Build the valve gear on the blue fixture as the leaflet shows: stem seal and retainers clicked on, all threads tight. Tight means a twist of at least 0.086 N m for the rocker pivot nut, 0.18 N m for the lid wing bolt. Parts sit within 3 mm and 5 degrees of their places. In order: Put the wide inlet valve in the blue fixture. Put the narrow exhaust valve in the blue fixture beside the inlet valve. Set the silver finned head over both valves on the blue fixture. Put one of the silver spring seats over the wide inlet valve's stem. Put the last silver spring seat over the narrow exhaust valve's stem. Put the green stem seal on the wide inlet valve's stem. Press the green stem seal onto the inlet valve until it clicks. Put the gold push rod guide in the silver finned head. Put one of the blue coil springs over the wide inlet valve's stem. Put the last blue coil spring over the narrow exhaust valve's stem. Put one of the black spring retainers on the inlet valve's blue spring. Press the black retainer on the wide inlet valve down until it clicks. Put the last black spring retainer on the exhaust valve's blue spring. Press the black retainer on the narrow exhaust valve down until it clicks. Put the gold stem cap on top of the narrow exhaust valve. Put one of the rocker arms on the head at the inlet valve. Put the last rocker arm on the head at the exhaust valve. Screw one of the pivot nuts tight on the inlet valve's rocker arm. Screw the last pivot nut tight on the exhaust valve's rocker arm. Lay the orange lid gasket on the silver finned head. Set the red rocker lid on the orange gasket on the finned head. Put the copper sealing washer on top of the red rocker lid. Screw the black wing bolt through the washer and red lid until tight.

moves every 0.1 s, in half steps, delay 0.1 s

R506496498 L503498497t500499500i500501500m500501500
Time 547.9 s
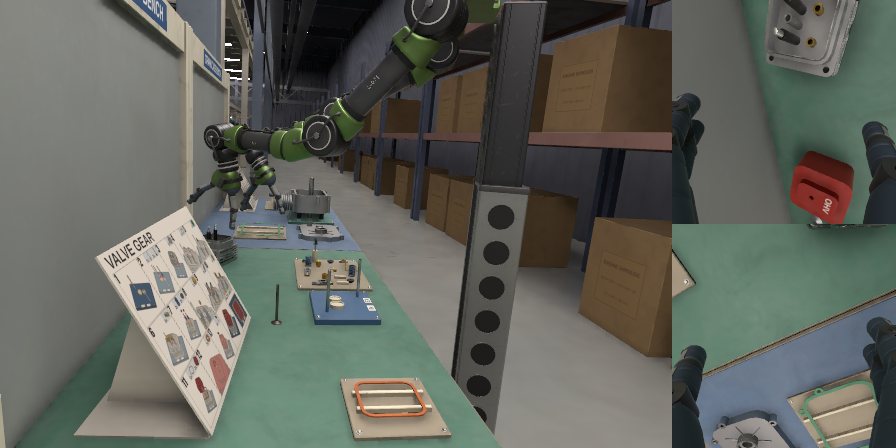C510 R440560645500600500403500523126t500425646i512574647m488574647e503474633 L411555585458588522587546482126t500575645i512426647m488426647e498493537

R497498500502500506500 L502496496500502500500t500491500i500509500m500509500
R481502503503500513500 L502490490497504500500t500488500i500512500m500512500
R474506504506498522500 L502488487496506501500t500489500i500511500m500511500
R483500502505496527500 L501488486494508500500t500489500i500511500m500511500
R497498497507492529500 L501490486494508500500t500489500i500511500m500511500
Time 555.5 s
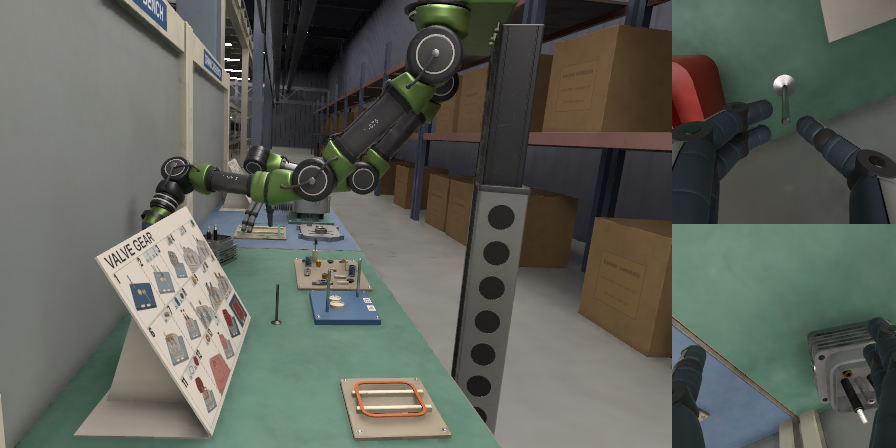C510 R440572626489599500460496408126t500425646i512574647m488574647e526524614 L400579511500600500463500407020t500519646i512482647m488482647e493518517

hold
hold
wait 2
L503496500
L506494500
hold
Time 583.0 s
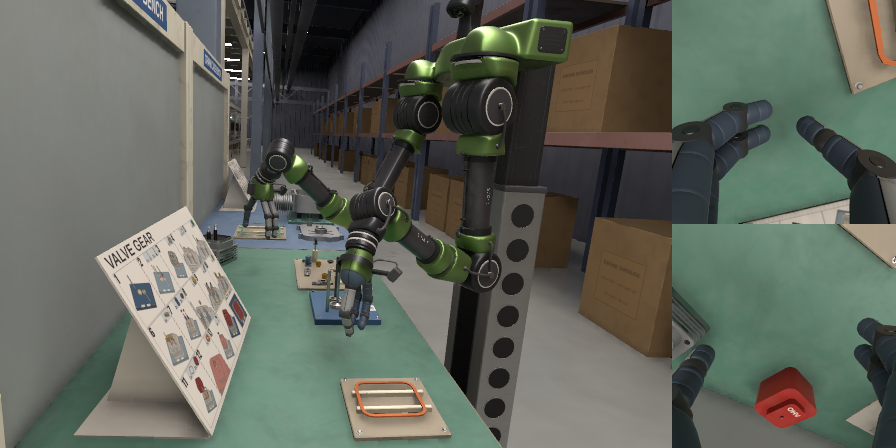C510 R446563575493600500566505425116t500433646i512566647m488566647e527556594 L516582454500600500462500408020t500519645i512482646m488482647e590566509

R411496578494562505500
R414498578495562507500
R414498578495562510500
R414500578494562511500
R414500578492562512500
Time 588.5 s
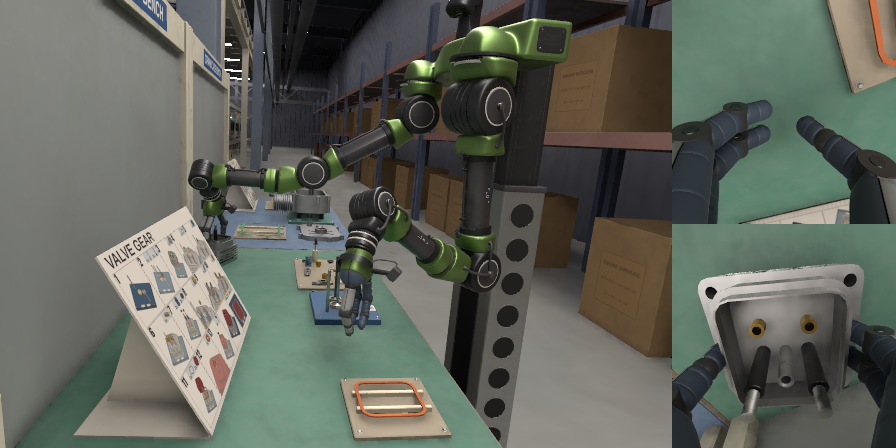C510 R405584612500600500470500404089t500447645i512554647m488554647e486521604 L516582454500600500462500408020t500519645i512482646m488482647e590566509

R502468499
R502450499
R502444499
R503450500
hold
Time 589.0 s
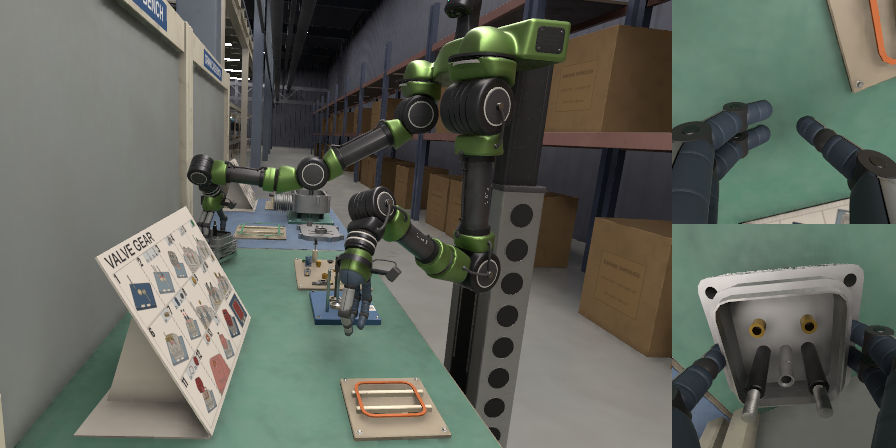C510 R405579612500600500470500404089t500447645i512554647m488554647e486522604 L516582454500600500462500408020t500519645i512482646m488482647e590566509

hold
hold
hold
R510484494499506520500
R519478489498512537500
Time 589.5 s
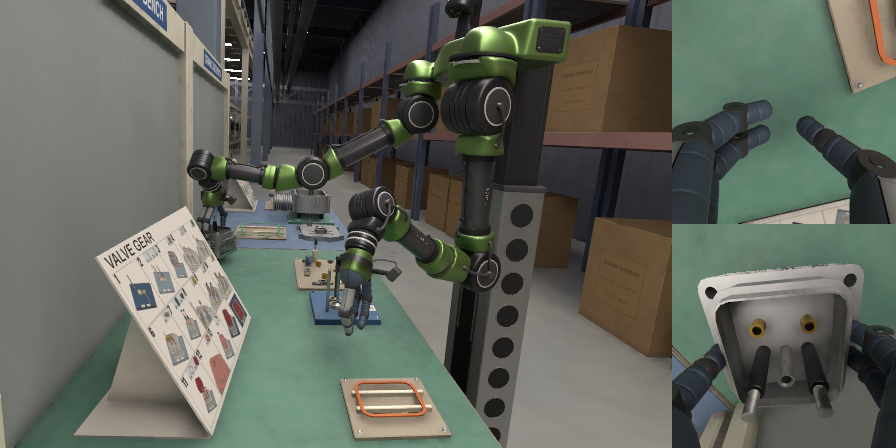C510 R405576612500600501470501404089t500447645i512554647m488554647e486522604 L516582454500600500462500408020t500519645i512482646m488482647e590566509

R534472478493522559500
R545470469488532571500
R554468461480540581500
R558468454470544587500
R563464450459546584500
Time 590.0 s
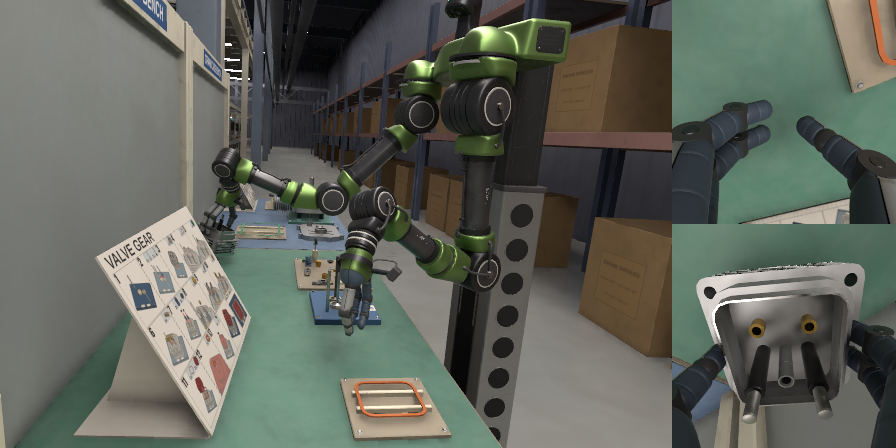C510 R410573607463593498458481411089t500447645i512554647m488553647e505544604 L516582454500600500462500408020t500519645i512482646m488482647e590566509

R568462444447546573500
R575458434434548558500
R583456425418550537500
R591454415405552519500
R595454409396550503500i500470497
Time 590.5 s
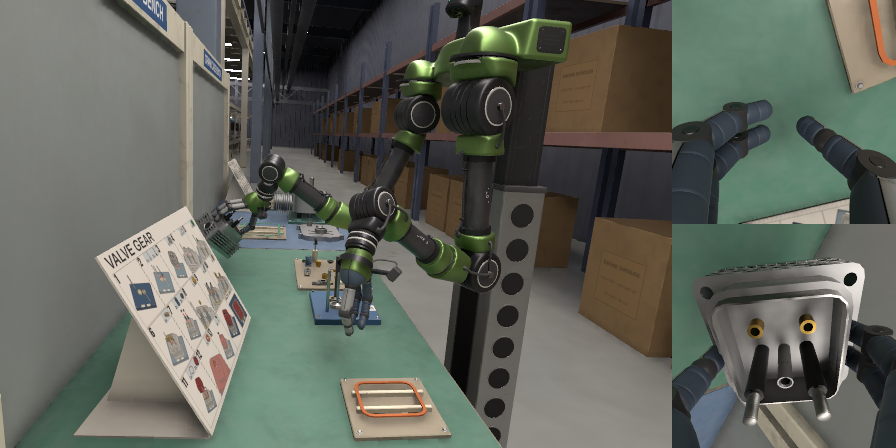C510 R422566595422562489453431445089t500446645i512552647m488552647e533560606 L516582454500600500462500408020t500519645i512482646m488482647e590566509

R597454407394548491500
R597454407394544482500
R595454409394544473500
R594454407397544465500
R593456408402544455500
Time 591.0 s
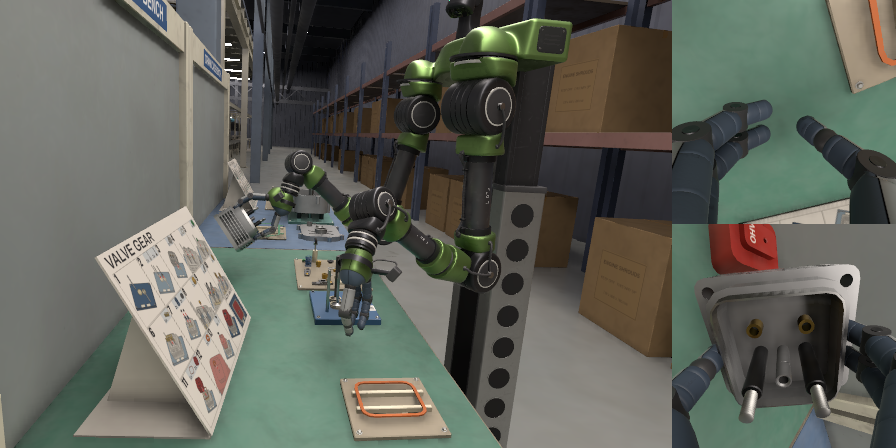C510 R442558576420554476441422522089t500445645i512552647m488552647e545564608 L516582454500600500462500408020t500519645i512482646m488482647e590566509

R591456407407544448500
R591458410416546441500
R584460413429548434500
R573464423451548426500
R554470437482544415500
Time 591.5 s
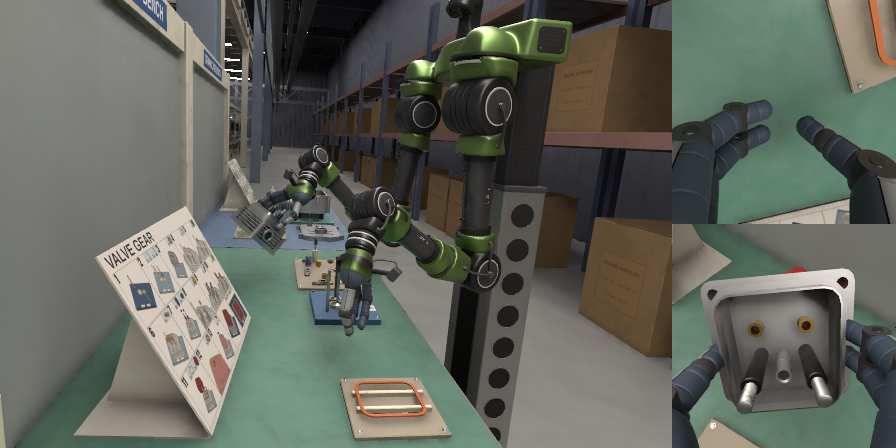C510 R460551558432565465440479577089t500446645i512552647m488552647e552565609 L516582454500600500462500408020t500519645i512482646m488482647e590566509

R542472448508540408500
R539474447519544406500
R542476445523548416500
R545480448520550435500
R538486459517542456500
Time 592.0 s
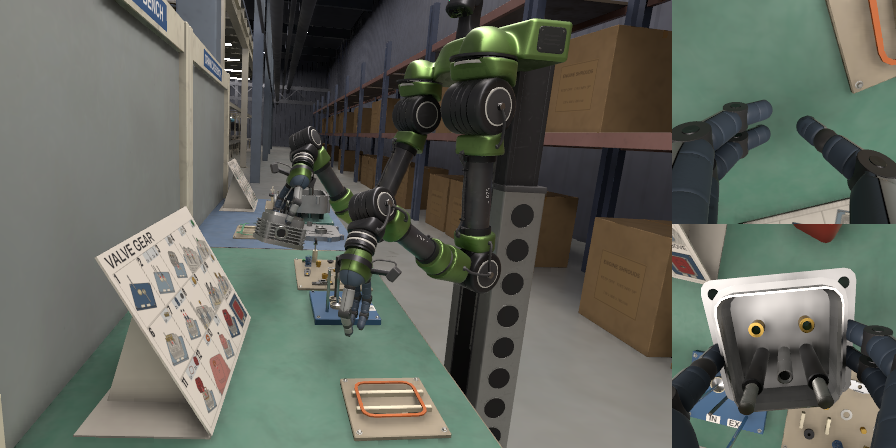C510 R471548546474595482467509594089t500446645i512553647m488552647e534559598 L516582454500600500462500408020t500519645i512482646m488482647e590566509

R527492476510526475500
hold
R504494499
hold
hold
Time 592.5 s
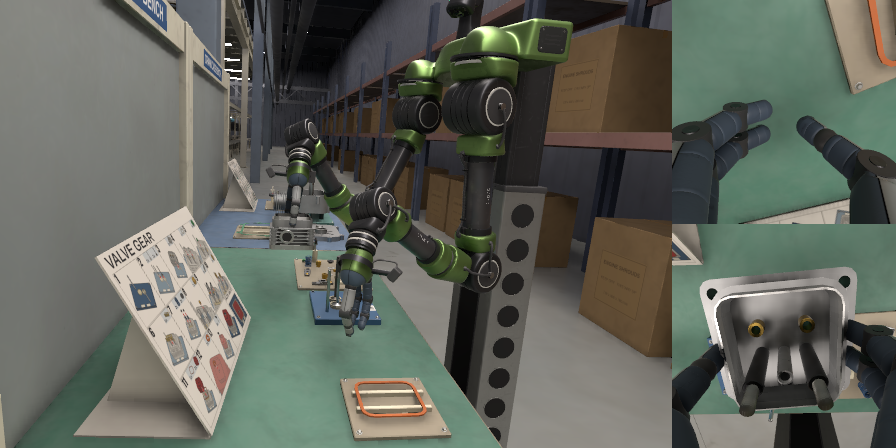C510 R476548540492599493487506599089t500446645i512553647m488552647e530557591 L516582454500600500462500408020t500519645i512482646m488482647e590566509

R526484490498500504500
R554478474497500508500
R592478454498500507500
R619486439504500505500
R635496430507500499500
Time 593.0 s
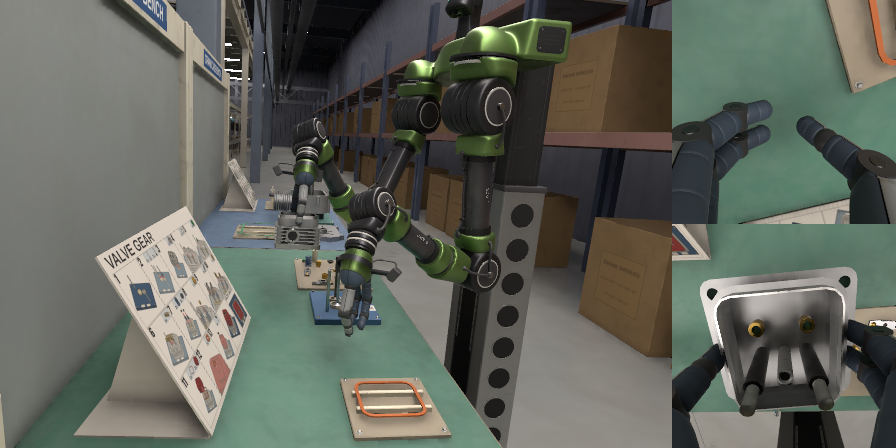C510 R483546537489599492486506599089t500446645i512553647m488553647e533558590 L516582454500600500462500408020t500519645i512482646m488482647e590566509

R638504427510500496500
R620508437510500496500
R597510450509500498500
R566510466
R544512480503500500500
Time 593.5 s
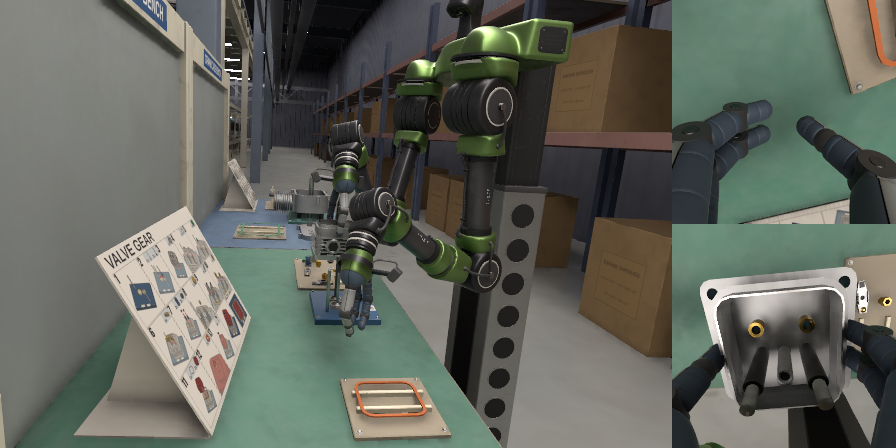C510 R508548523489599499487500599089t500446645i512553647m488552647e545560585 L516582454500600500462500408020t500519645i512482646m488482647e590566509

R525514492502500499500
R511516498
R506516500
R501514502
R503508503
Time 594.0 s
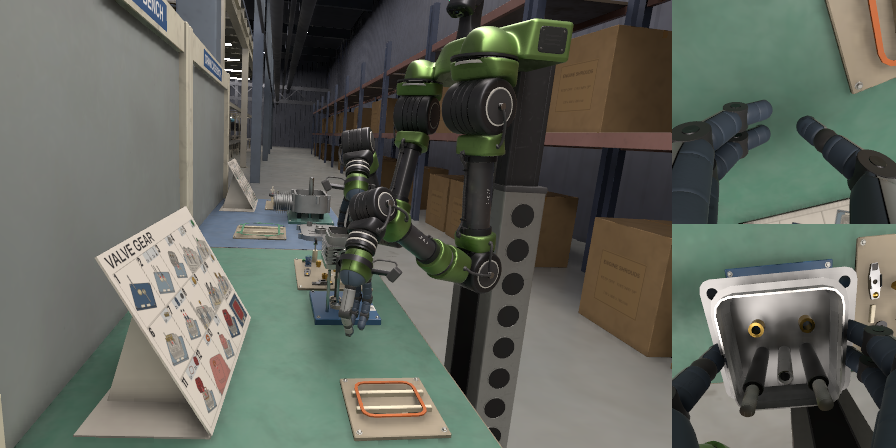C510 R513552520490599501487498599089t500446645i512553647m488552647e548561586 L516582454500600500462500408020t500519645i512482646m488482647e590566509

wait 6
R503492503
hold
hold
R503502503
R503514503
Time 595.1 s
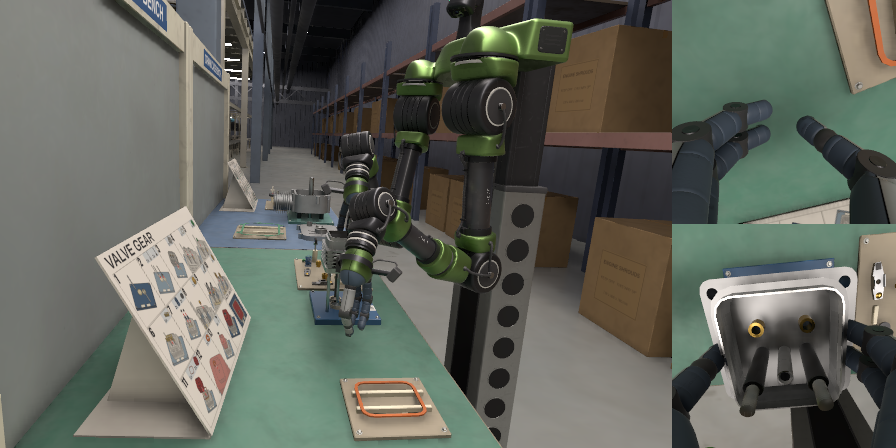C510 R513554521490600501487498599089t500446645i512553647m488552647e549561587 L516582454500600500462500408020t500519645i512482646m488482647e590566509

R503530503
R503540503
R503548503
R503556503
R503560503
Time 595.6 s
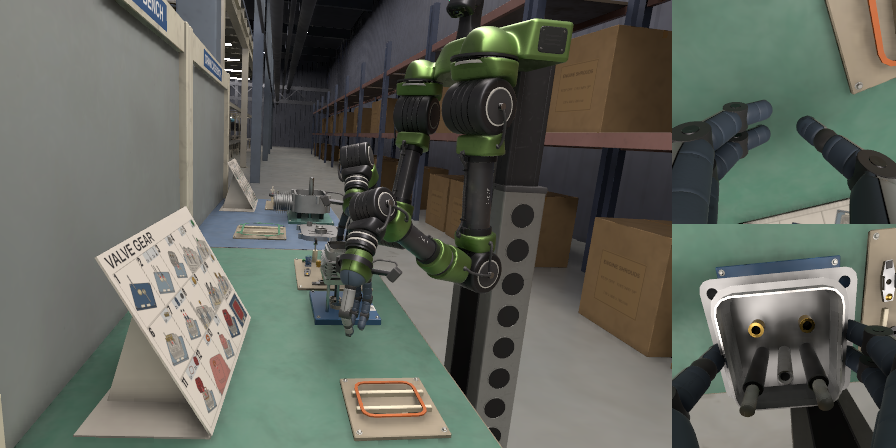C510 R513563521490600501487498599089t500446645i512553647m488552647e552563592 L516582454500600500462500408020t500519645i512482646m488482647e590566509

R503562503
R503558503
R503554503
R503542503
R503528503
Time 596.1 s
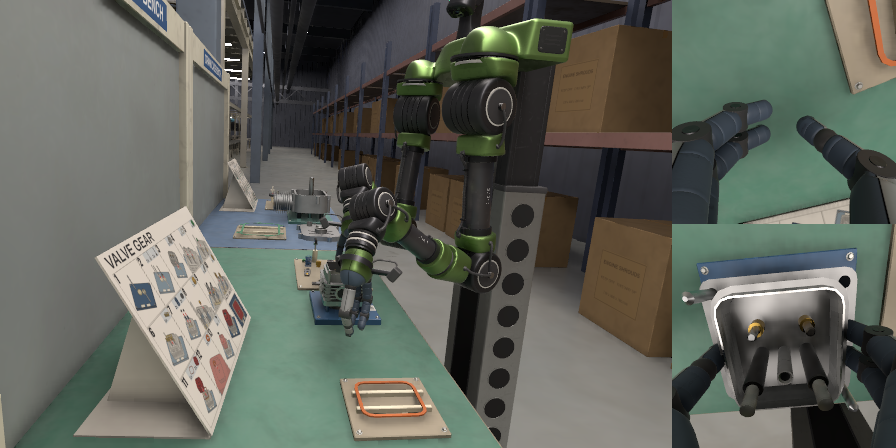C510 R513576521490600501487498599089t500446645i512553647m488552647e557565599 L516582454500600500462500408020t500519645i512482646m488482647e590566509

R503512503
R503502503
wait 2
R503500503t500531498i500477499m500477499
Rt500511500i500492500m500492500
Rt500499500i500501500m500501500
Rt500498500i500502500m500502500
Rt500497500i500503500m500503500
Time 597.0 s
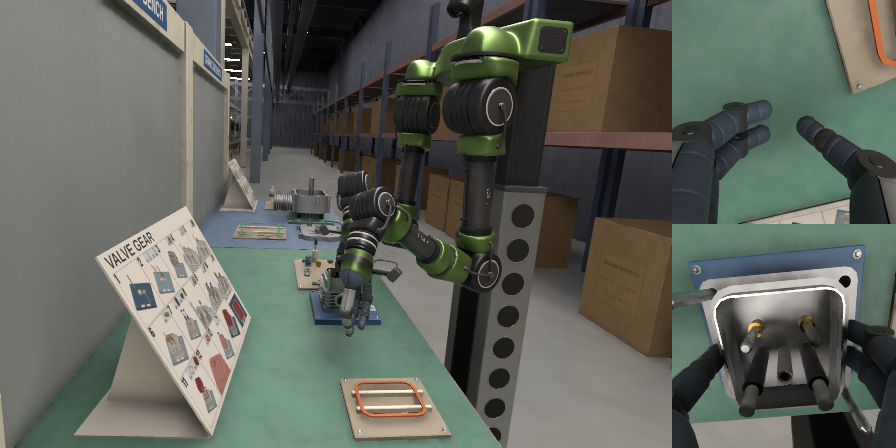C510 R513580521490599501487498599093t500444644i512554646m488554646e558565601 L516582454500600500462500408020t500519645i512482646m488482647e590566509

Rt500497500i500504500m500504500
Rt500488500i500511500m500511500
Rt500490501i500509500m500509500
Rt500494501
Ri500501500
R501496502t500501500
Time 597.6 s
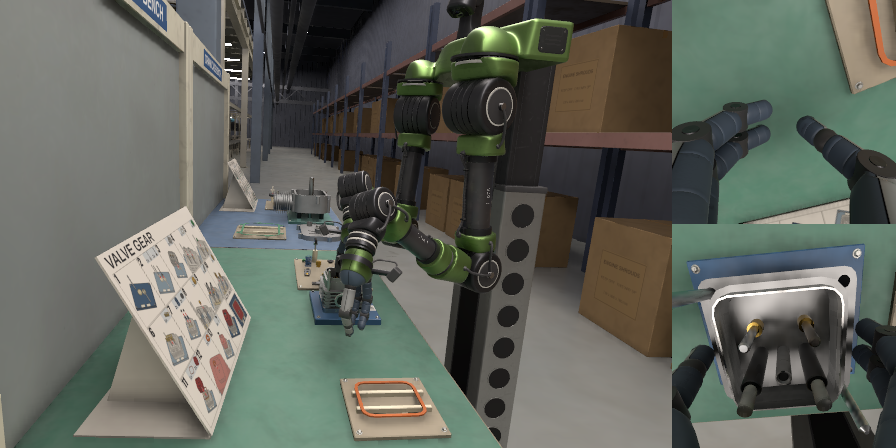C510 R514580521490600501487498599115t500433645i512565647m488565647e558565601 L516582454500600500462500408020t500519645i512482646m488482647e590566509

R501488502t500501500
R501476502
R501456502
R501440502
R501432502
R503436500
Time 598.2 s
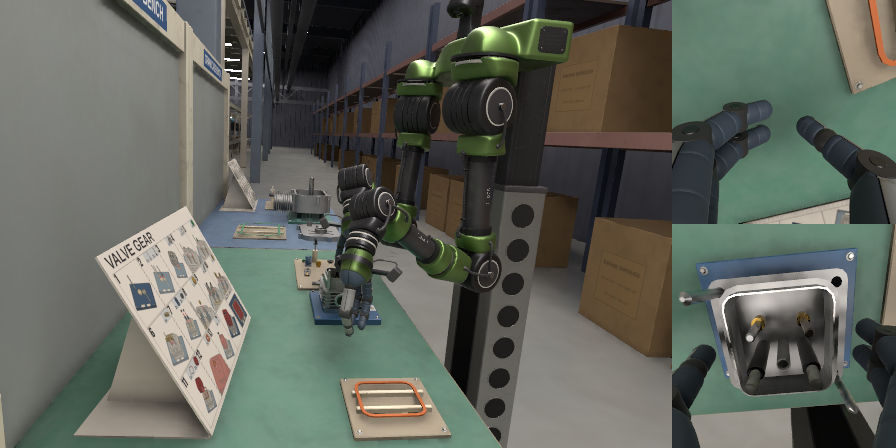C510 R513574521490600500487498599114t500434645i512565647m488565647e557565599 L516582454500600500462500408020t500519645i512482646m488482647e590566509

R504456502
hold
R503492503
hold
hold
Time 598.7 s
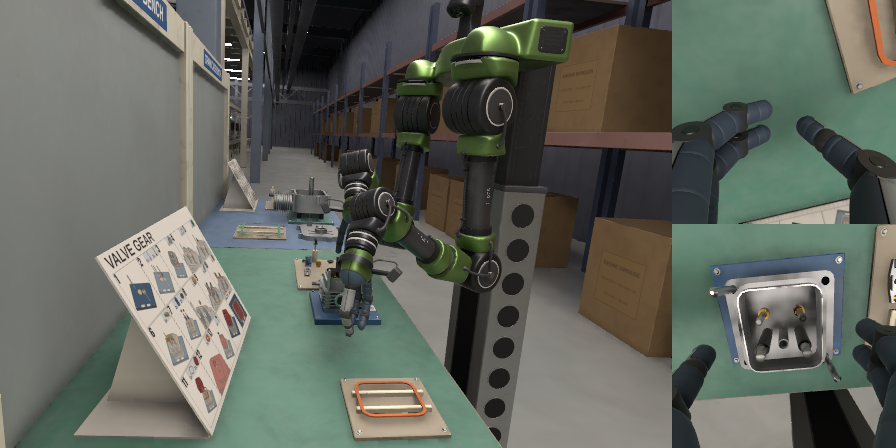C510 R514566521490600501487498599114t500434645i512565647m488565647e554564594 L516582454500600500462500408020t500519645i512482646m488482647e590566509

hold
R501496502 L501496502
R501490502e500492500 L501490502e500492500
R501480502e500480500 L501478502e500480500
R501468502e501468502 L501466502e500466500
R501456502e500456500 L501454502e500456500
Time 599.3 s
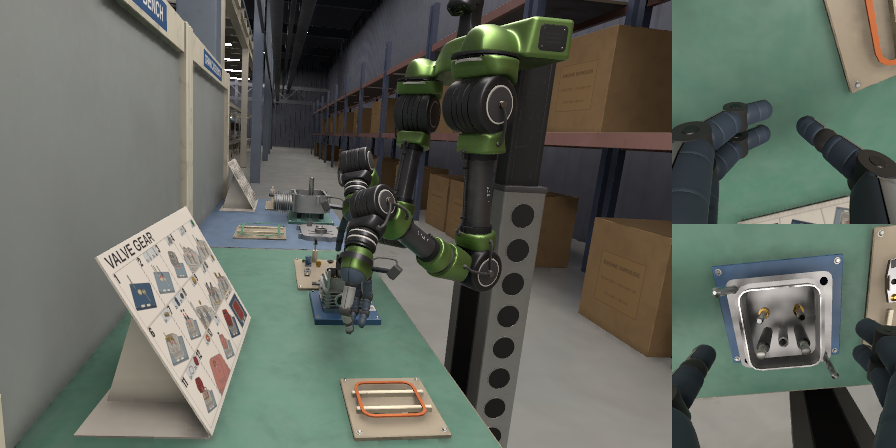C510 R513564521490600501487498599114t500434645i512565647m488565647e554563594 L516580454500600500462500408020t500519645i512482646m488482647e590565509

R503444503e499448498 L501444502e499450498
R501434502e496444493 L501434502e495446497
R501432502e496442493 L501434502e495446497
R501438502e497444497 L503438503e496446498
R501442502e499446498 L503442503e499446498
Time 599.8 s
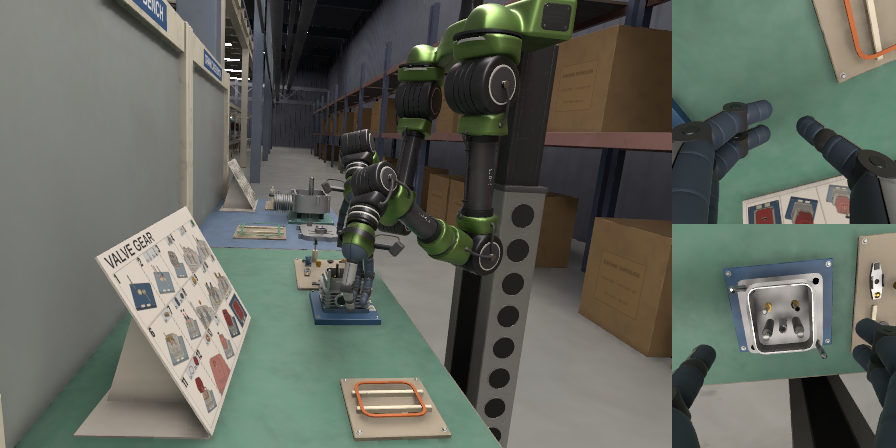C510 R513552521490600501487498599114t500434645i512565647m488565647e553553593 L516569454500600500462500408020t500519645i512482646m488482647e589555508

R503444503e500446500 L503442503e500446500
R503442503e500446500 L501442502e499446498
R503444503e500446500 L501444502e500446500
R501448502e501446502 L501448502e500446500
R501446502e500446500 L501446502e500446500
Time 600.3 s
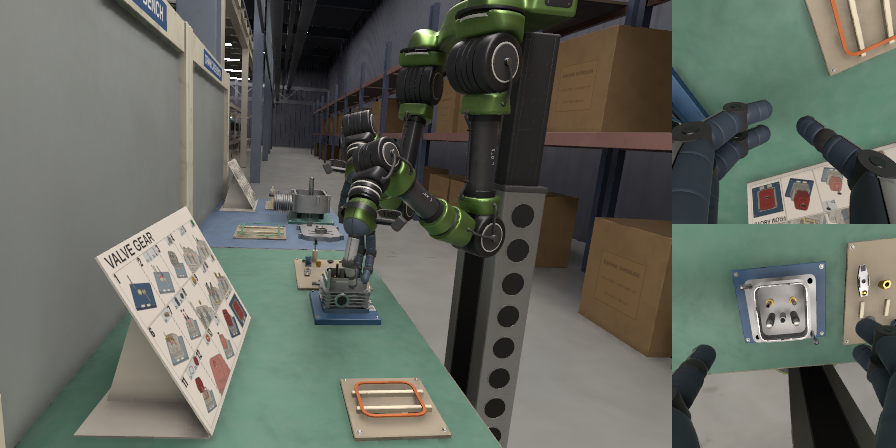C510 R514540521490600501487498599114t500434645i512565647m488565647e553541593 L516557454500600500462500408020t500519645i512482646m488482647e589544508

R501448502e501446502 L501446502e500446500
R501444502e500446500 L503444503e500446500
R503446503e501446502 L503446503e500446500
R503444503e500446500 L503444503e500446500
R503444503e500446500 L501444502e500446500
